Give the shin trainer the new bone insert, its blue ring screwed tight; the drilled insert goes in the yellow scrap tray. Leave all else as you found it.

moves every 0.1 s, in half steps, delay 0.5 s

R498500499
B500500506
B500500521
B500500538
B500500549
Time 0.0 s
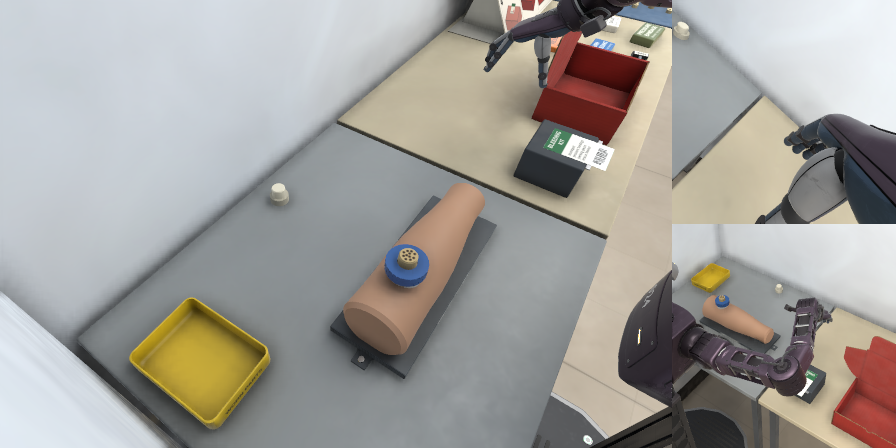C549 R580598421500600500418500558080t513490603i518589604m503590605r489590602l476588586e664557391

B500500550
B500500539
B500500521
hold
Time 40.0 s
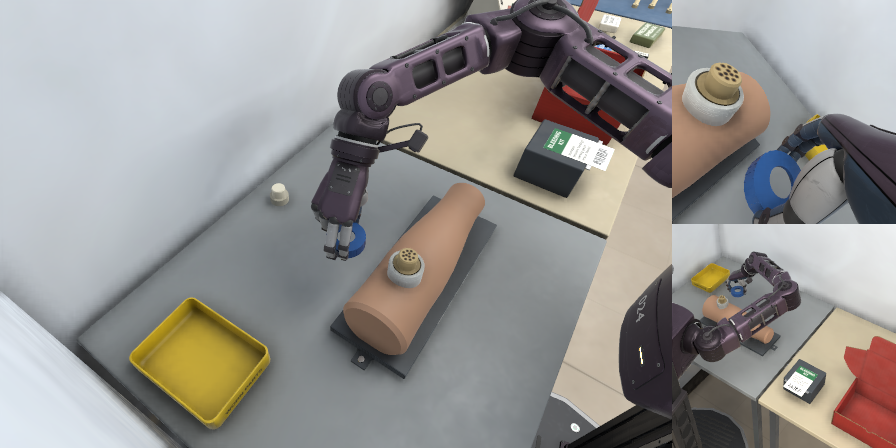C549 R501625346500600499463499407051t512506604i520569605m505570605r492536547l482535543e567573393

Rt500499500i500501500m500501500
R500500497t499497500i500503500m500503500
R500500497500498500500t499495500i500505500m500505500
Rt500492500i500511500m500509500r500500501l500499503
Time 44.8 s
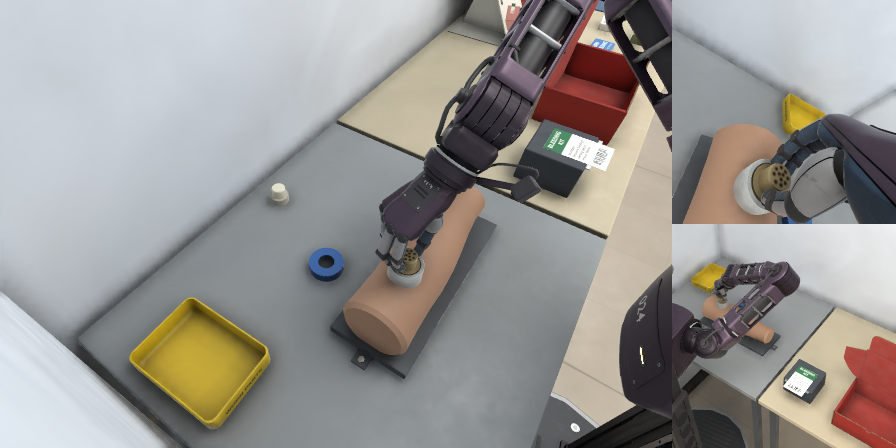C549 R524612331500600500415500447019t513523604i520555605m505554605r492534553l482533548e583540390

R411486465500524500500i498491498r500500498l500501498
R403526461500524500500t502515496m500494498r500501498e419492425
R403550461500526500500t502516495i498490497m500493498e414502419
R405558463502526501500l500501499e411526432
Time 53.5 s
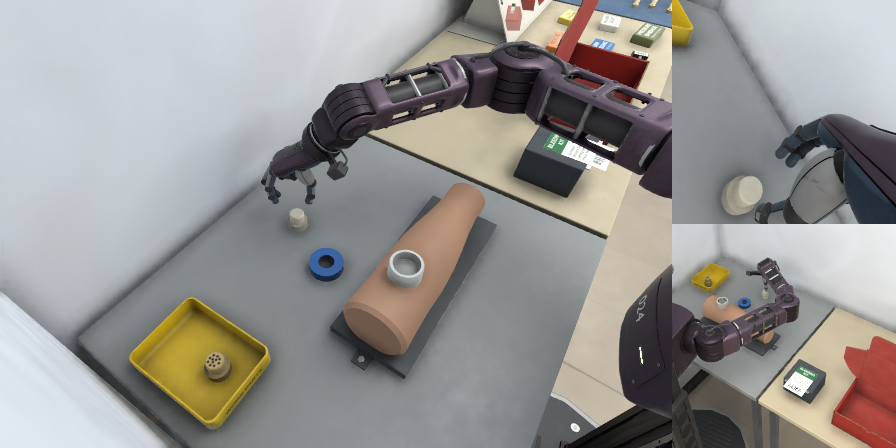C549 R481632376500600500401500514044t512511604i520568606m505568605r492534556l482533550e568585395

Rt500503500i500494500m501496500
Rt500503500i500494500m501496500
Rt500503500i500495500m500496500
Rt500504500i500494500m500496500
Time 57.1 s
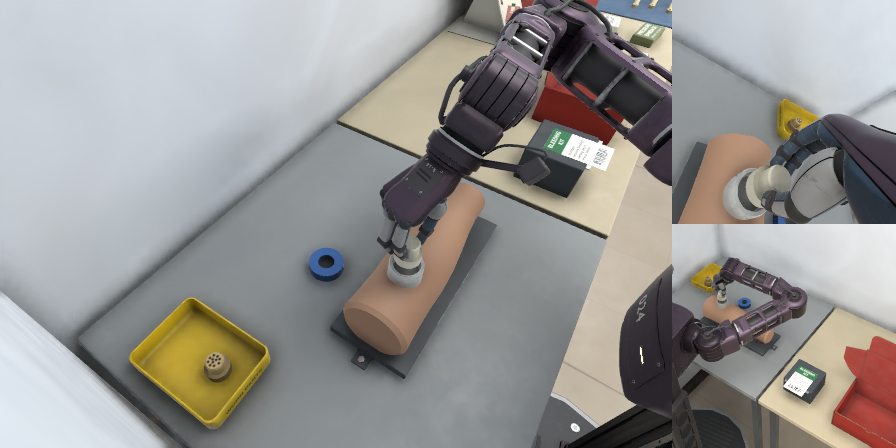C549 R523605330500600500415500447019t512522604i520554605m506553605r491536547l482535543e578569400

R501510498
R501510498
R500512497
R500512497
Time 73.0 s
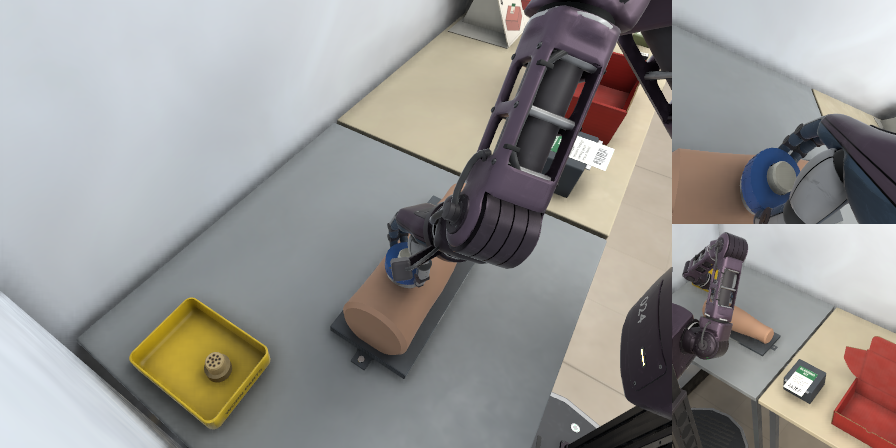C549 R524614331500600500474500597053t511506604i520572605m504571605r492535547l481535543e561527349

R500500500500384500500
R501500498500382500500t500501500l500500503
R502500497500384500500r500500502l500500502e557526573
R501500498500402500500
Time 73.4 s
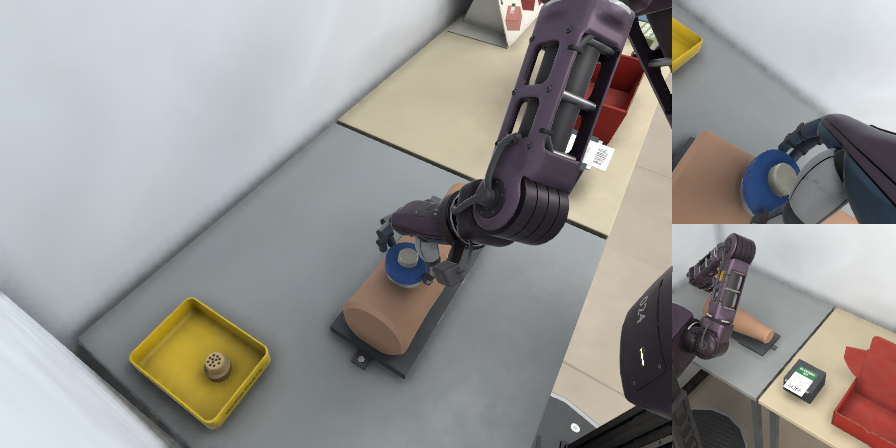C549 R524614331500600500421500561063t512501604i520577605m505576605r492534550l482533545e567527362

R498498499499424502500r500500502l500500501
R497498498499442502500r500500502e512486494
R497498498500450500500e504514514
R497498498500444500500e500570558
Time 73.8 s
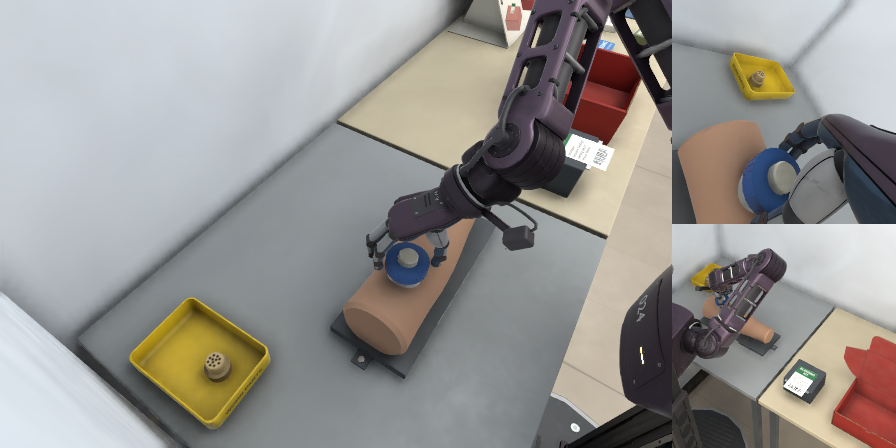C549 R524614331501600500401501484063t512502604i520577605m505577605r492534553l482533549e578534382

R498500499500432500500e493628586
R499500502500420500500e483644573
R502500501499434502500t500506500i500494500m500495500
R502500497499462502500
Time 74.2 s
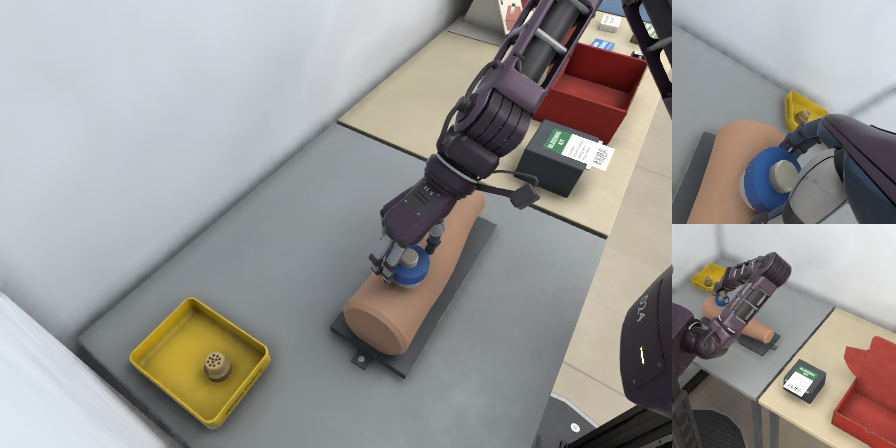C549 R524614330500600501420500441062t512502604i520577605m505577605r492534555l482533550e581533384

R501500496500488500500t500506500i500495500m500495500
Rt500505500i500501500m501500500
Rt500506500i500497500m500498500r500500499
Rt501513499i500494500m500495499r500500498l500501498
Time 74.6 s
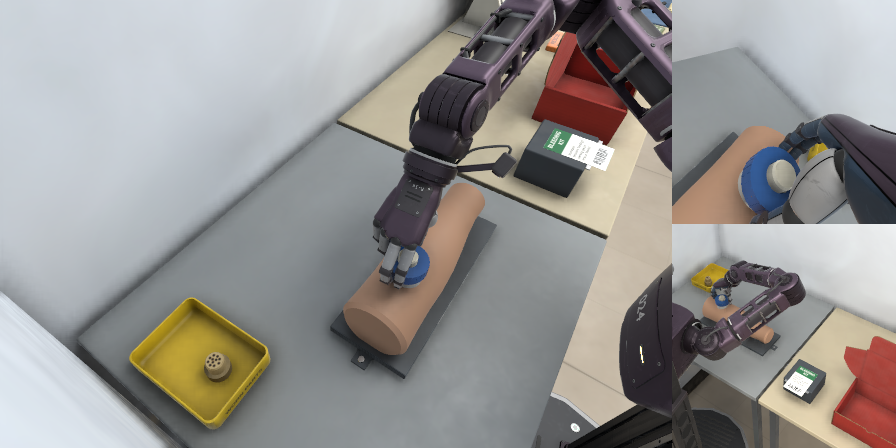C549 R523614331500600500453500412062t512502604i520577605m505577605r492534556l482533550e580553396

Rt501517499i499490500m500491499r500500497l501500498
Rl501500498
Rt501518498i499490500m500490499r500500498l501500498
Rm500491499r500500498
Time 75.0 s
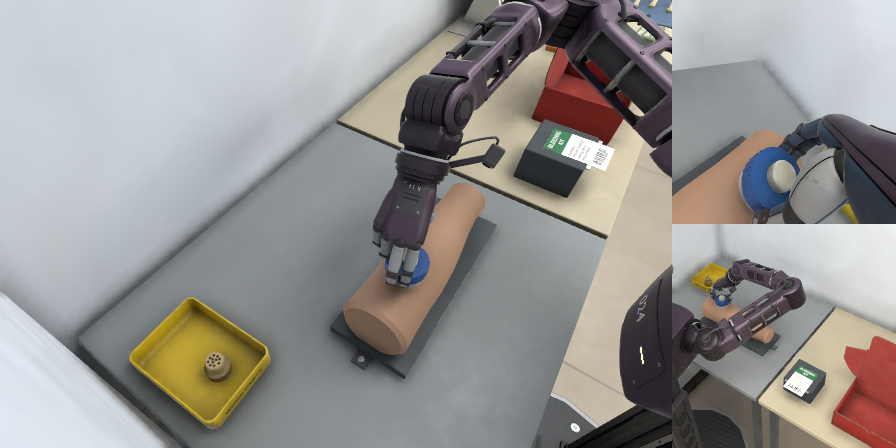C549 R524614331500600500462500408054t513507604i520574605m505573605r492534555l482533550e578559397

R501500496r500500498l500500498
hold
Rr500500498l500500498
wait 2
R502500497500530500500r500501498l500501499e513464493
R500500497502562501500
R500500497502576501500
R502500497500572500500e511422460
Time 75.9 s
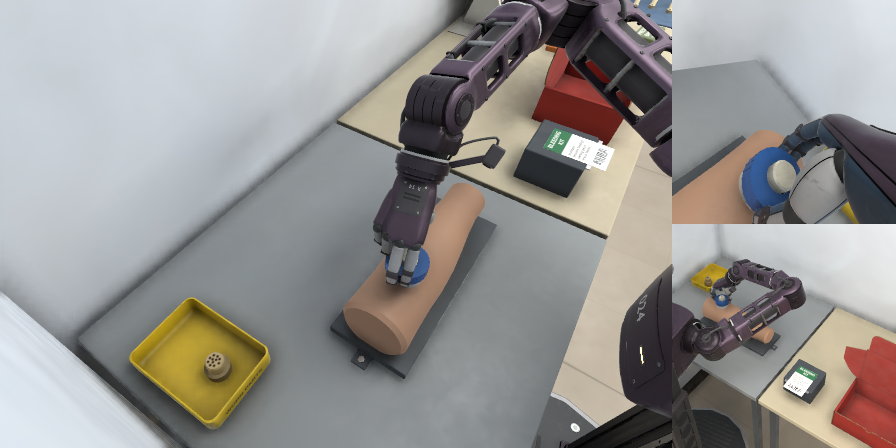C549 R524614331500600500461500408051t513507604i520572605m505571605r492534550l482533545e578558397

R502502497500568497500r499501499l500501499e502464478
R502502497500568497500e489510501
R500500497500582500500
R500500497500602500500
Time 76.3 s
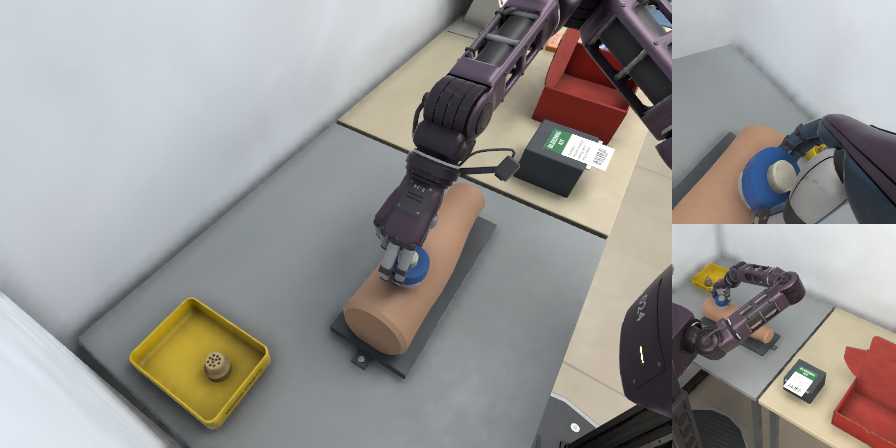C549 R524614331500600501432500426051t512507604i520572606m505571605r492535548l482534544e581546393

R498500496502614501500e437476437
R498500496500616500500t504518498r500501500e435452405
R500500497501618498500e445424367
R500500497503618500500e455428357
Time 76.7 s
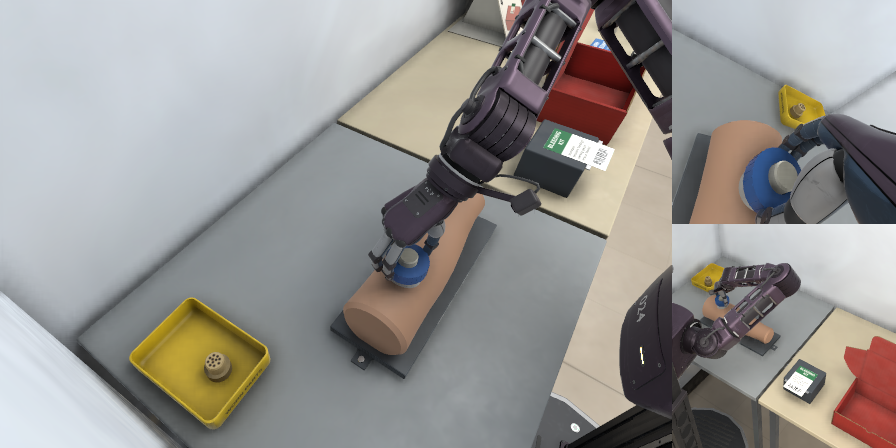C549 R524614331501600500405501469051t511508604i520572606m505572605r491535547l482535543e579543390

R500500497503620500500e464450362
R498500499501620498500e468474383
R497500498501590498500t502509500i499496500m500496500
Rt500501500i500501500m500501500
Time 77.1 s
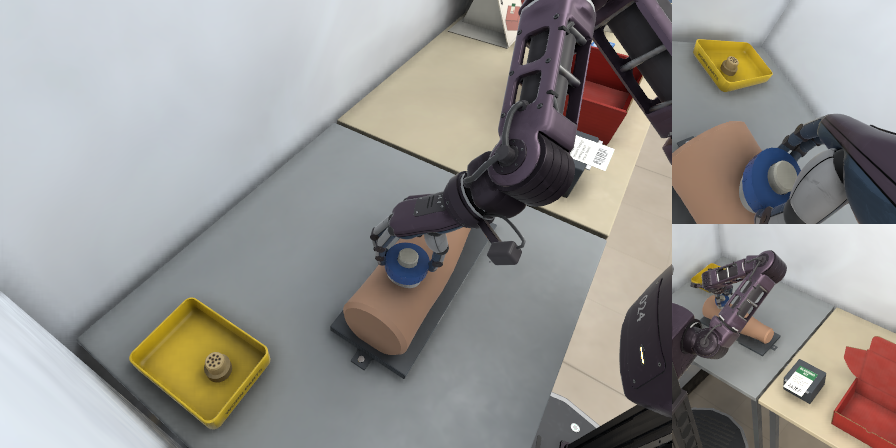C549 R524614331500600499412501548051t511507604i520572606m505571605r491536547l482535543e567534372

R498500499500482500500t501498500i500503500m500503500e508494503
R500500497500428500500t501496500i500505500m500505500
R501500498500396497500t501497500
R504500498500384497500i500502500e536524613
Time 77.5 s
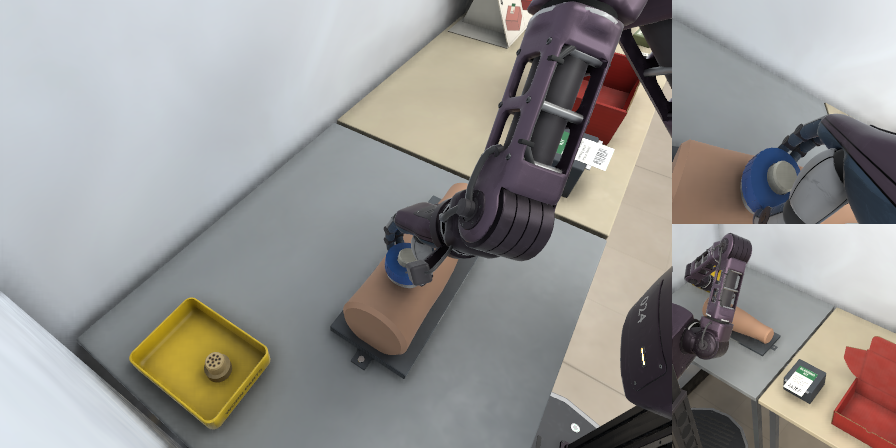C549 R524614331500600500471500596052t511507604i520571606m505571606r491536547l482535543e561527350

R503500500498382499500r500498502l500499503
R500500500499386502500t501499500m501500500r500499503
R501500498500384500500r500498506l500498505
R502502497500384500500t501500500e557526576
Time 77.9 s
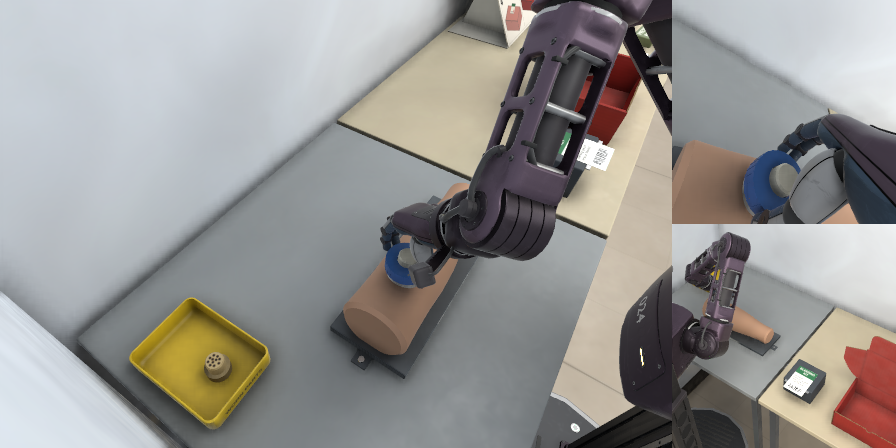C549 R523614330500600500445500584059t512503604i520575606m505575606r491536547l482535543e563526352

R500500497500400500500r500500503l500500502
R498498499499424502500r500500502l501500501
R497498498497442500500r500500502l501500501
R498498499499450502500e507504508
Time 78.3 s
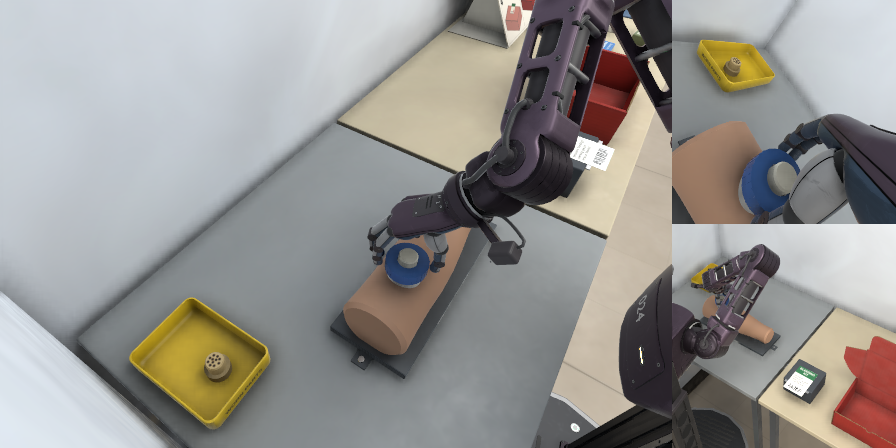C549 R524614331501600500400501506062t512502604i520576606m505576606r491535551l482534546e575533379

R497498498500448500500t500506500i500496500m500495500l500500502e501556547
R498500499500436500500l500500501e495618583
R500500500500424500500t500506500m500495500e486642578
R500500500499428502500t499500500i500496500m500495500e482626552
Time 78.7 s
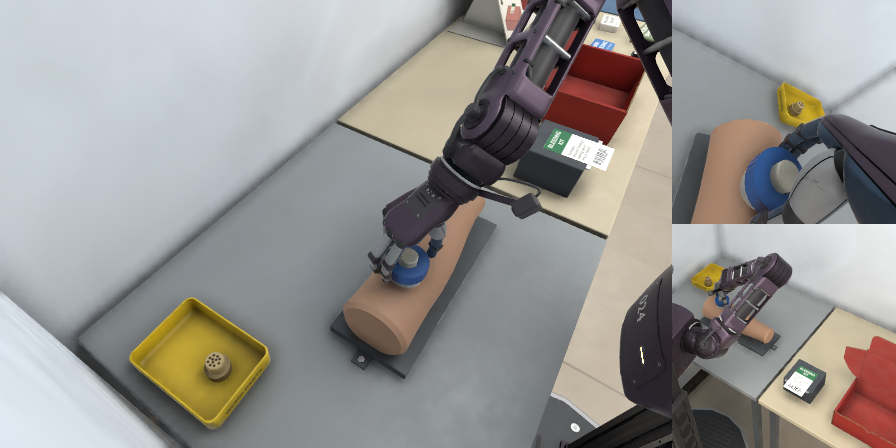C549 R524614331501600500414501449062t513502604i520576606m505576606r492534554l482533549e581532383

R500500497500454500500t499501500i500501500m500499500
R501500498500482500500t500508500i500498500m500497499
Rt500515500i500495500m500495499r500500497l500500498
R502500497500512500500t501519498i499492499m500492498l501500498
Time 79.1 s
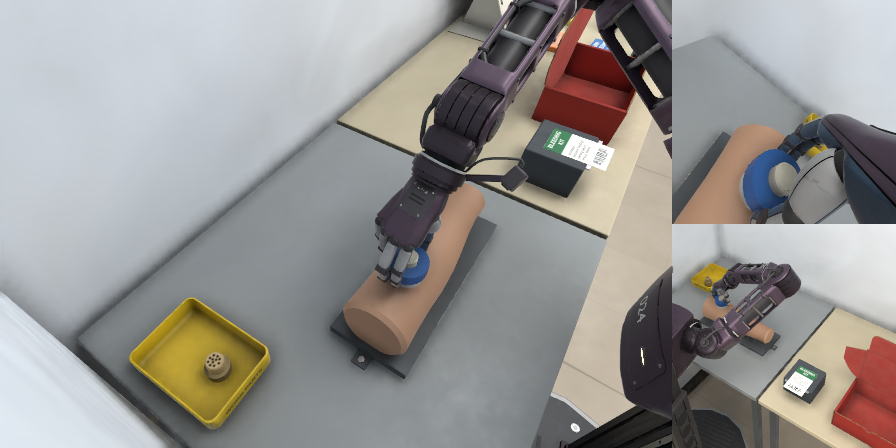C549 R524614331500600500444500417054t514505604i520573606m505572606r492534555l482533550e580551395

R501500496501540498500t501517498
R501500496503566500500t502517498i499491499m500490498r500500498l501501498
R502500497502578501500r500500498
R502500497500580500500m500491499r500500498l500500498e509452482
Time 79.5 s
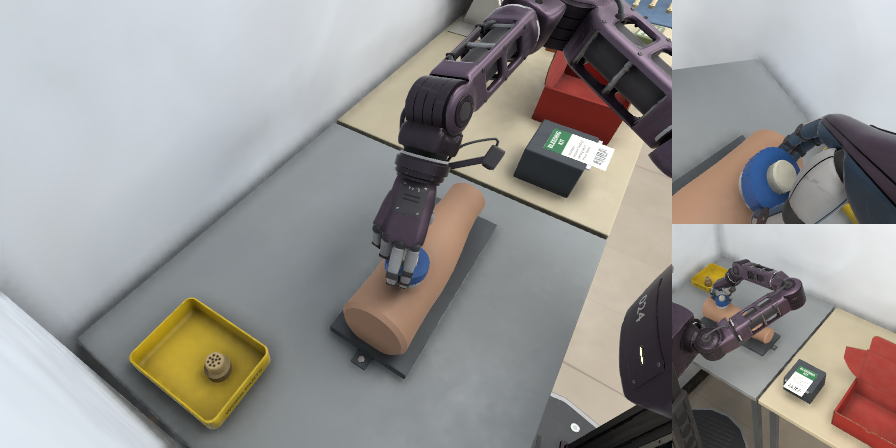C549 R523614331500600500462500408053t513507604i520573606m505572605r492534555l482533550e578560397

R502500497498578499500e495488491
R501500498500586500500t504518498i499492500r500500498l500500498
R500500497502602501500
R499498494502612501500
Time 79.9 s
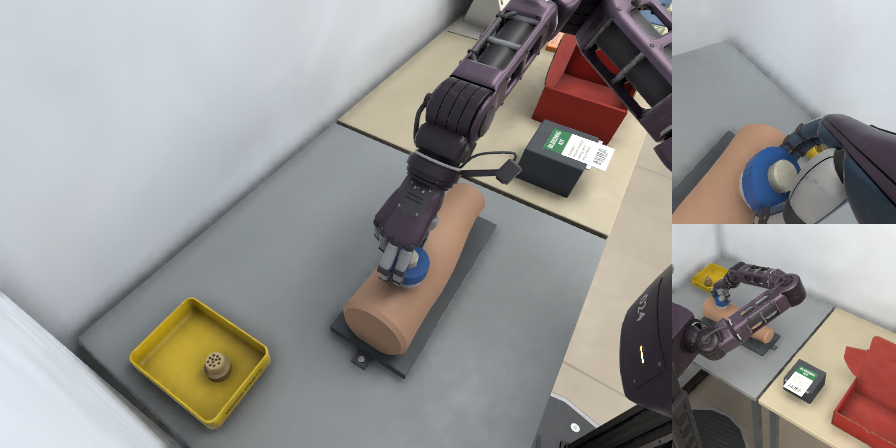C549 R524614331500600501429501430051t512508604i520572605m505571605r492534552l483534547e581549395

R499498494500616503500t503517498r500501498l500501498e434442407
R499500494502618501500e443406366
R498500496503618500500e457406346
R500498497503618500500e469432353
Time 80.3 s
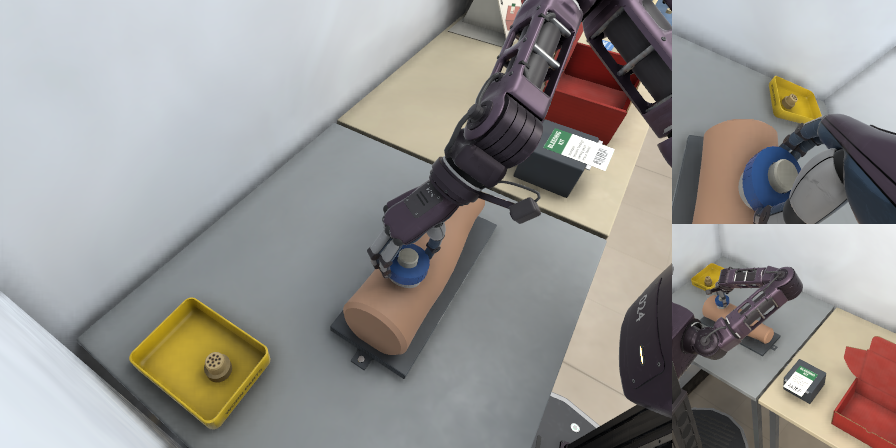C549 R524614331501600500401501484051t513508604i520572605m505571605r492534549l482534545e577546391

R498498499503620500500e475456365
R497498498500596500500t502510499i500496500m500495499r500501500
R498498496500550500500t500501500i499500500m499500500r500501500
R498500499500494500500t500498500i500502500m500502500r500499500e504496495
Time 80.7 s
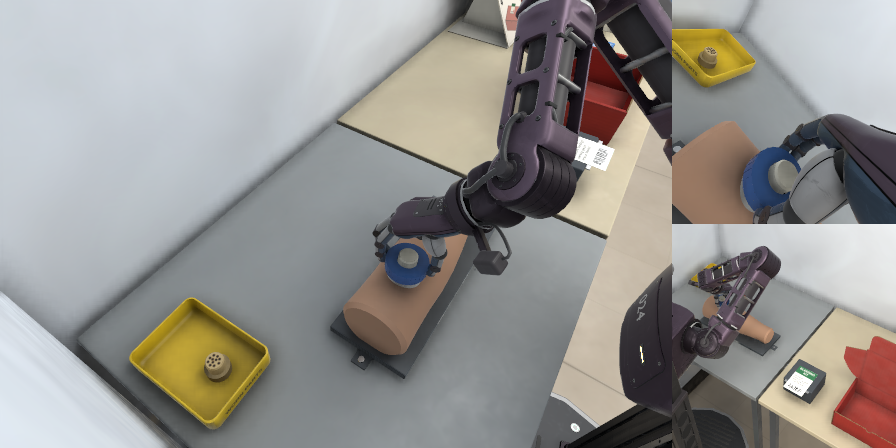C549 R524614331500600499415501553051t512508604i519572605m505571605r492535548l482534543e567536375

R498500499501438498500t501497500i500504500m500504500r500499500e523486523
R500498497501400498500t501496500i501506500m501505500r500500501l500500501
R504500498500386500500t500496500i500503500r500499503l500499503e533522610
R503500500500382500500t500498500i500501500l501498503
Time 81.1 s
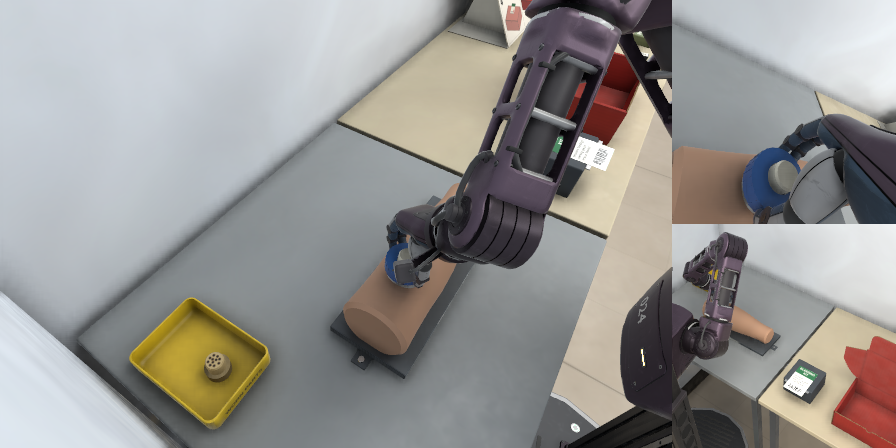C549 R524614331500600500474500597052t511506604i519572605m505571605r492535547l482535543e561527349

R500500500498384499500r500499505l501499504
R501500498500386500500r500500504l500500503
R501500498500386500500l500500502e557526579
R501500498500396500500t500501500r500500502l500500501
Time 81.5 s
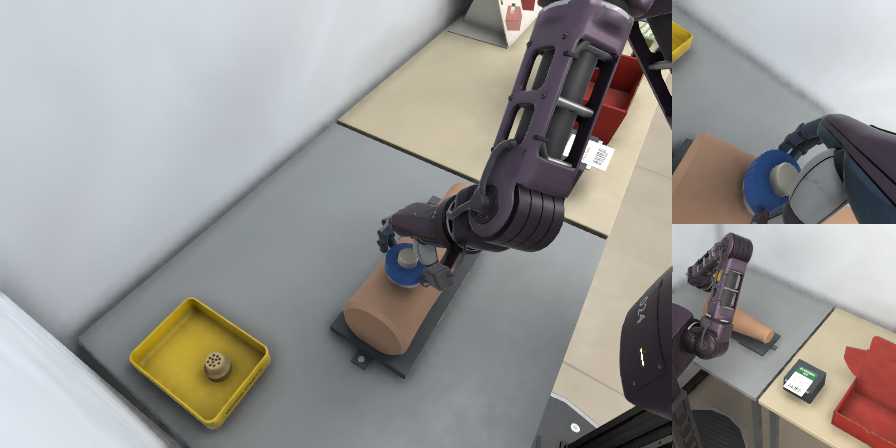C549 R523614330500600500432500573061t512503604i520577605m505576605r492535548l482534543e565525354

R498498499499422502500l500500501
R500500497497444500500l500500502e514480488
R498500499498456499500e505478481
R497498498500458500500e501508508
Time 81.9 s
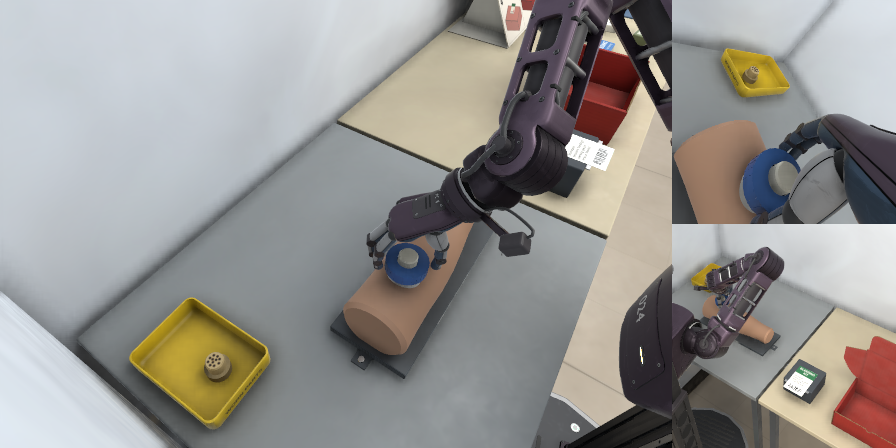C549 R524615331501600500401501489063t512501604i519577605m505577605r492534554l482533548e577533381

R497498498500452503500
R498500499502438501500r500500501e495626593
R500500500500424500500e486652586
R502500501498432499500t500506500i500495500m500495500
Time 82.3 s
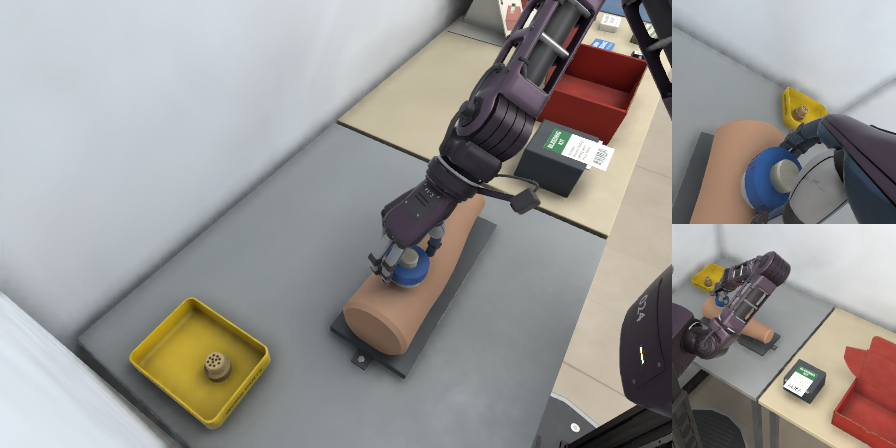C549 R524615330501600500416501446062t512502604i519577605m505577605r492533555l482533550e581530381

R501500498499460502500
R501500496502486501500t500506500i500495500m500495500
Rt500501500i500495500m500495500
Rt500504500i500499500m500499500
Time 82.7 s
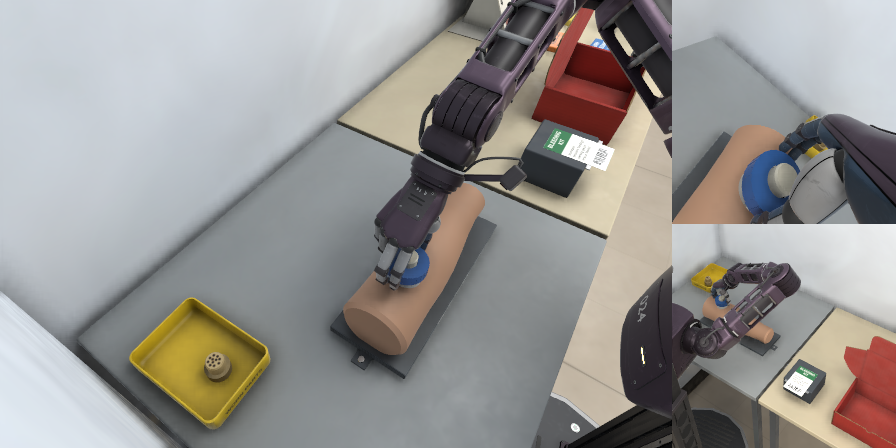C549 R524614331500600500446500416062t512502604i519577605m505577605r492533556l482533550e580551395

R501500498500500500500t501511500i500496500m500496499r500501498l500500499
Rt501517499i500494500m500493499r500500497l501500498
R501498498500502500500t501519499i500492500m500492499
R500500497500526500500t501518498i499491500m500491499r500500498l501500498
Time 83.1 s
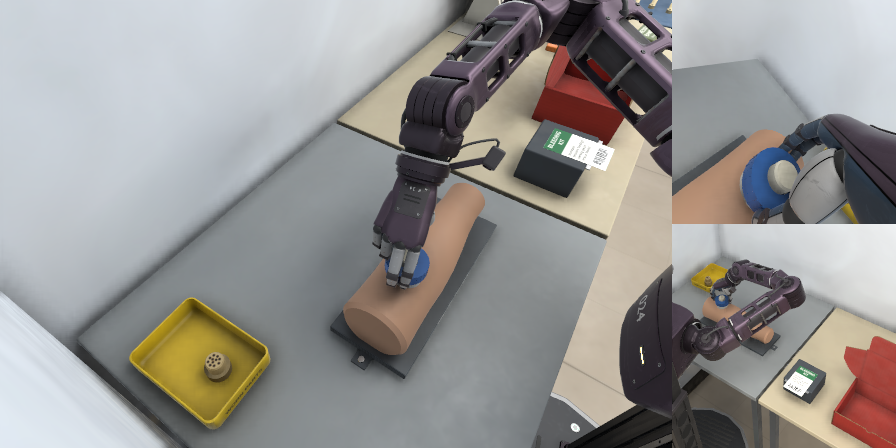C549 R524614331500600500462500408054t512506604i519572605m505572605r492533556l482533550e578557397

R500500497500556500500r500500498l500500498e519434482
R500500497500572500500r500500498l500500498
R501500496500570500500r500500498l500500498
R502500497500568500500e505446468
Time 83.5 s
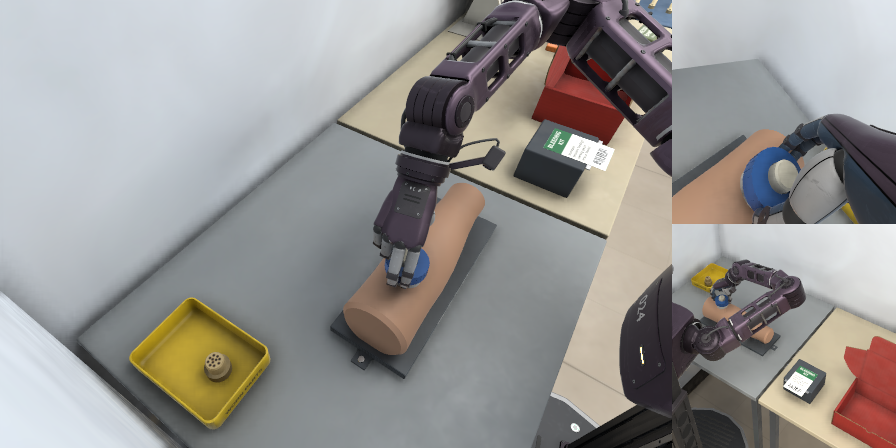C549 R524614331500600500461500408052t513508605i520572605m505572605r492533553l483533549e578557397

R502500497501566498500r500500498l500500498e495500496
R500500497500572500500e481528508
R498500499500592500500
R498500499500608500500t504518498r499501499l500501499
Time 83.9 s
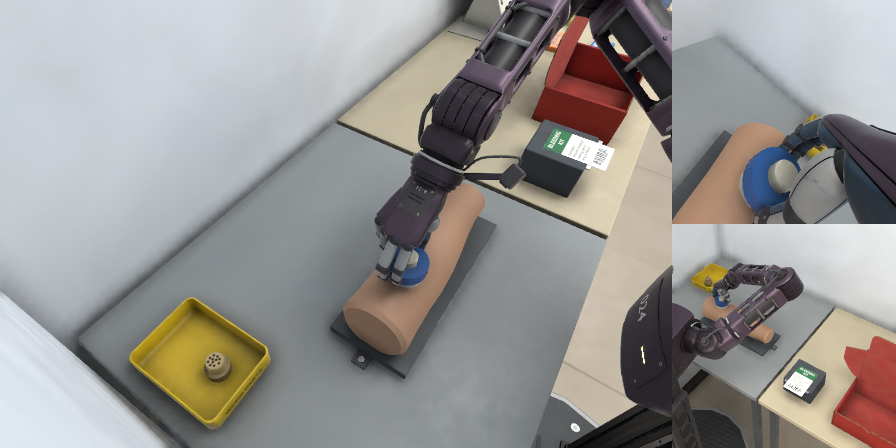C549 R524614331500600500426500433051t512507604i520572606m505571605r492533551l482533546e581542390

R498500496500618500500e434464419
R498500496500618500500e438438385
R500500497503620500500r500501499l500501499e447432364
R500500497503618500500e460442361
